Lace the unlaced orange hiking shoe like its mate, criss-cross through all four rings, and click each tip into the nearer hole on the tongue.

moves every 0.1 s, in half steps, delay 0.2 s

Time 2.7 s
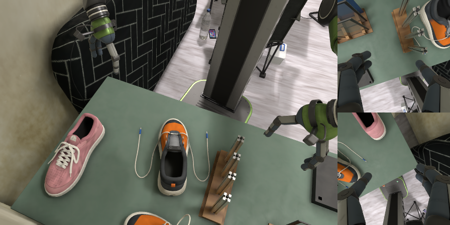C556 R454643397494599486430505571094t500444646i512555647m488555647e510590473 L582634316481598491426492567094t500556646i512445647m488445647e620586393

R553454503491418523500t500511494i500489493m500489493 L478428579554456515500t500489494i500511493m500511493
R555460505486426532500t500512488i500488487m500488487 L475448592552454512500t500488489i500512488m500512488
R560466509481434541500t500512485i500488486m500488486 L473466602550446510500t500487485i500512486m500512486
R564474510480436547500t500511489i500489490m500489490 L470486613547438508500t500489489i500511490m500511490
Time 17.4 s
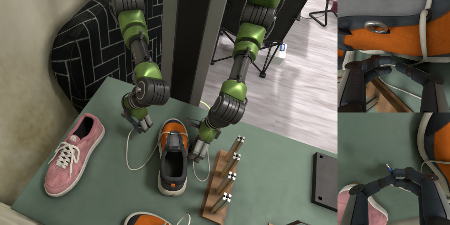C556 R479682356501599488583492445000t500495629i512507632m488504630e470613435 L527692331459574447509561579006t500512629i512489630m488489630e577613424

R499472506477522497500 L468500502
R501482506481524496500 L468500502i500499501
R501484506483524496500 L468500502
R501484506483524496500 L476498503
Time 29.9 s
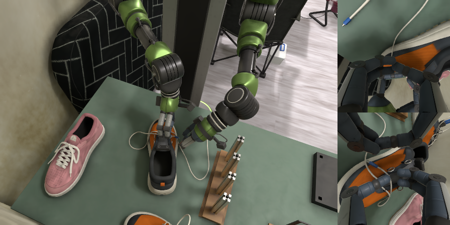C556 R505675342493571430472431433012t500485629i512515630m488514630e466613446 L521677342457588520440488421000t500505629i512495630m488495631e578613427

Li500502499
L500496502500500502500
L497486504500498512500t500500499i500500499m500500499
L495474507499498524500t500504500i500496500m500496500
L493464507498498533500t500507501i500494500m500494500
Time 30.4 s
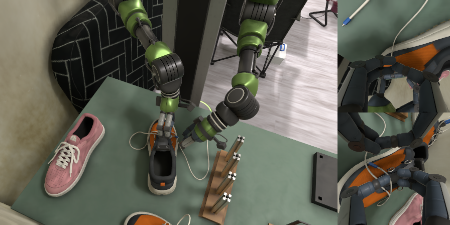C556 R505675342493571430472431433012t500485629i512515630m488514630e466613446 L521677342456588520440488421000t500505629i512496630m488495630e578613427

L491462507498498534500t500507501
L493472505497498527500i500496501
hold
L498494502
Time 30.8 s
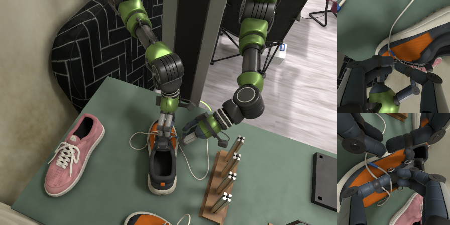C556 R505675342493571430472431433012t500485629i512515630m488514630e466613446 L519671343441579519444477420003t500511629i512491630m488490630e577613429

hold
hold
L499518506499494510500t500503500i500496500m500496500
L499536508497486523500
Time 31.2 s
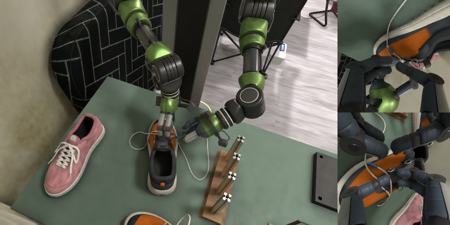C556 R505675342493571430472431433012t500485629i512515630m488514630e466613446 L519670343438576518446474420006t500512629i512489631m488489630e577613430

L498552512496480531500t500503500
L497552510494480531500
L495544509495484523500
L493534507496490515500
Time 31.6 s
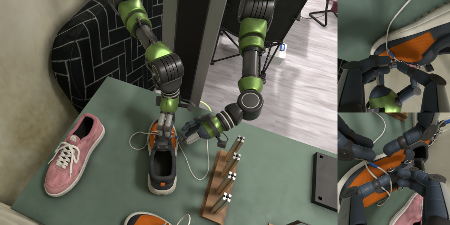C556 R505675342493571430472431433012t500485629i512515630m488514630e466613446 L518676344428568512455467417012t500515629i512486631m488486630e577612432

L489524505
L484518504
L484514502
L484512502
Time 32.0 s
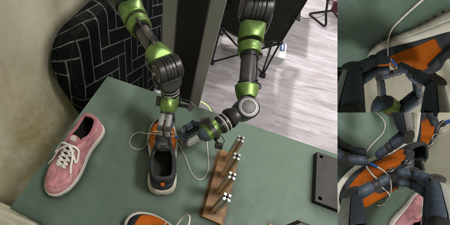C556 R505675342493571430472431433012t500485629i512515630m488514630e466613446 L517681345422562506463462415013t500516629i512485631m488486630e577612432

hold
L494504503
hold
hold
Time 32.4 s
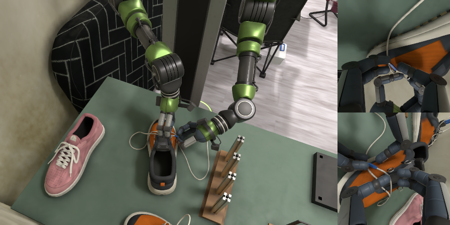C556 R505675342493571430472431433012t500485629i512515630m488514630e466613446 L514683345422562506463462415012t500515629i512485631m488486630e577613430

Lt500501501
hold
hold
hold
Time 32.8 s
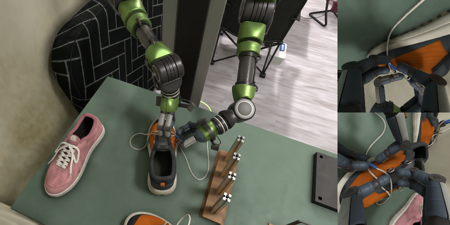C556 R505675342493571430472431433012t500485629i512515630m488514630e466613446 L514683345422562506463462415012t500515629i512485631m488486630e577613430

Lt500501502
hold
Lt500502502
hold
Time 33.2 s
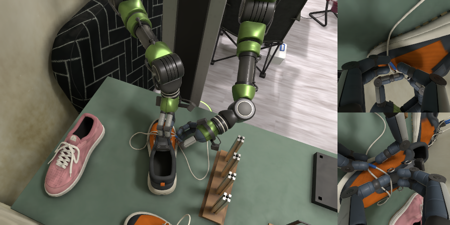C556 R505675342493571430472431433012t500485629i512515630m488514630e466613446 L514684345422562506463462415012t500515629i512485631m488486630e577613430

Rt500500501
hold
Rt500499501 Lt500502501
hold
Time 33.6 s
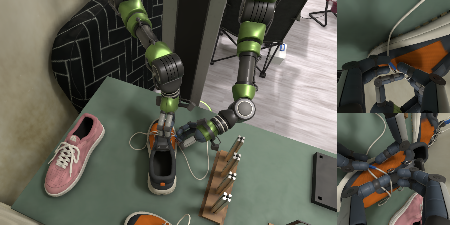C556 R505675342493571430472431433012t500485629i512515630m488514630e466613446 L514684345422562506463462415012t500515630i512485631m488486630e577613430

hold
hold
hold
hold
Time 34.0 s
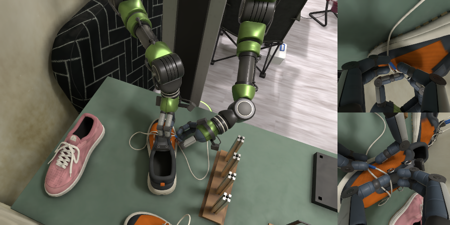C556 R505675342493571430472431433013t500485630i512515630m488514630e466613446 L514684345422562506463462415012t500515630i512485631m488486630e577613430

Lt500503501
hold
hold
hold
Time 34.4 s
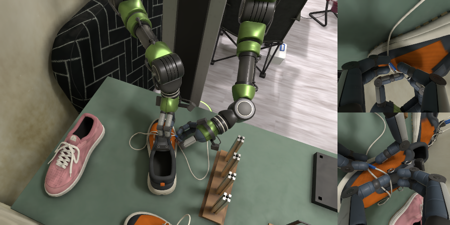C556 R505675342493571430472431433013t500484630i512515630m488514630e466613446 L514684345422562506463462415013t500516630i512485631m488486630e577613430

hold
hold
Rt500500499 Lt500501500
hold
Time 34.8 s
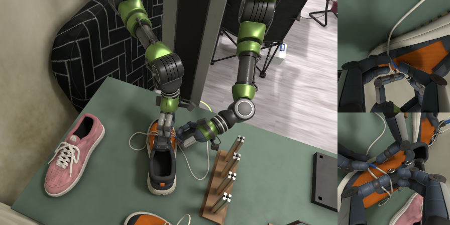C556 R505675342493571430472431433013t500484630i512515630m488514630e466613446 L514684345422562506463462415014t500516630i512485631m488486630e577613430

Lt500495500i500505500m500505500
hold
Lt500495500i500505500m500505500
Lt500495500i500505500m500505500
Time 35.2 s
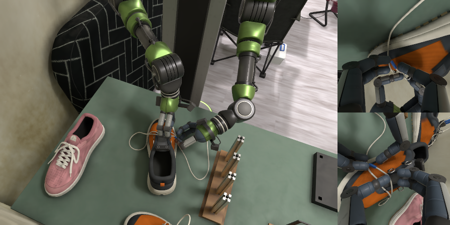C556 R505675342493571430472431433012t500485629i512515630m488514630e466613446 L514684345422562506463462415010t500515630i512487631m488487631e577613430

Lt500495500i500505500m500505500
Lt500495500i500505500m500505500
Lt500499499i500501499m500501499
Lt500497498i500503499m500502499
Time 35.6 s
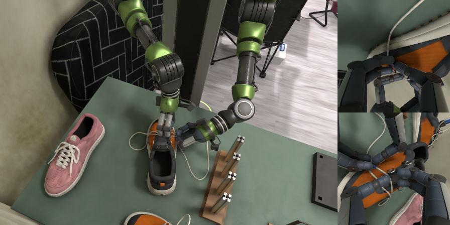C556 R505675342493571430472431433013t500485629i512515630m488514630e466613446 L514684345422562506463462415000t500508630i512493631m488493631e577613430

Lt500496497i500502498m500503498
hold
Li500502499
Lm500504498
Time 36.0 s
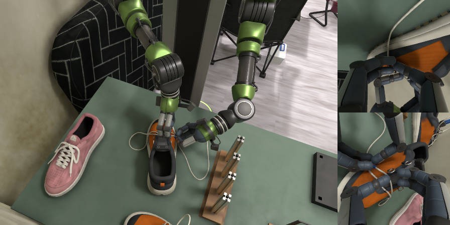C556 R505675342493571430472431433013t500485629i512515630m488514630e466613446 L514684345422562506463462415000t500508629i512496630m488493631e577613430

Rt500497500i500503500m500504500
R499496506t500496500 L504494503
R498492512 L511490505
R496484519t500497501 L515486506
R495474523i500501500 L515484506
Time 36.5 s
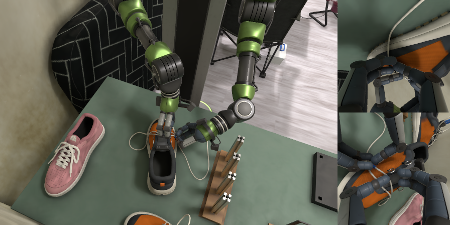C556 R505675342493571430472431433016t500483629i512516630m488516630e466613446 L514684345422562506463462415000t500507629i512497629m488493631e577613430

R495468525 L517484506
R495466525t500501500 L515484506
R498474518t500501500 L513488506
R500484512
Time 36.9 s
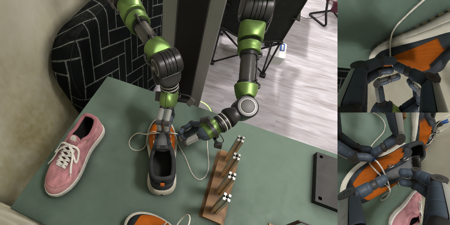C556 R504672345493571430472431433020t500480630i512518630m488518630e464613449 L517681346422562506463462415000t500507629i512497629m488493631e577612432

L502496502
hold
hold
hold
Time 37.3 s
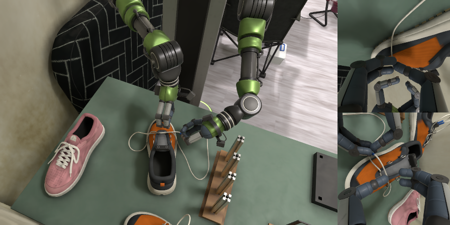C556 R504668347493571430472431433020t500481629i512518630m488518630e463613451 L518680346422562506463462415000t500507629i512497629m488493631e577612434

hold
R490492503 L505502511500502486500
R482484504 L513506521500504472500
R474476505 L518510528499506460500
R472474506 L520510532498508456500
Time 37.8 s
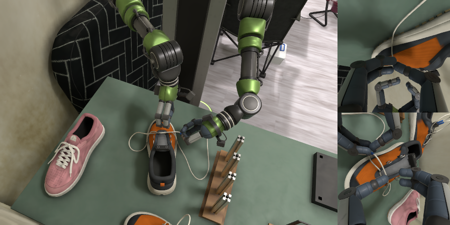C556 R503668347493571430472431433020t500481629i512518630m488518630e463613452 L519680347424565507461464415000t500507629i512497629m488493631e577612434

R471474508 L520510530498508456500
R475476507 L520510530500508456500
R482484504 L520510530500508456500
L520510530500508456500
